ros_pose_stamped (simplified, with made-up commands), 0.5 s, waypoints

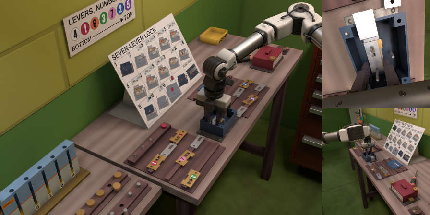R 670 129 17, -1 0 -100, -99 -11 1, 30. Base. Camera 107 1068 882, 52 -61 -59, -78 -63 -4
pose: {position: {x: 0.6700, y: 0.1291, z: 0.0172}, orientation: {x: 0.746, y: -0.666, z: -0.003, w: 0.002}}
gripper: {position: 0.0300}
base: {forward: 0.0000, left: 0.0000, turn_left: 0.000}

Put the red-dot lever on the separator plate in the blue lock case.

pose: {position: {x: 0.6704, y: 0.1306, z: 0.0496}, orientation: {x: 0.746, y: -0.666, z: -0.003, w: 0.002}}
